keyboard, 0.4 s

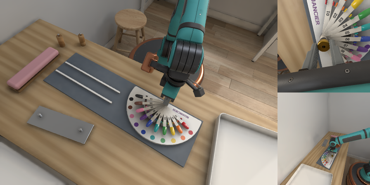R 155 570 347, 0 100 0, -45 0 -89, 26. Camera 653, 6 84 54, 100 -7 0

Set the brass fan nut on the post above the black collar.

> a1 e42 x8
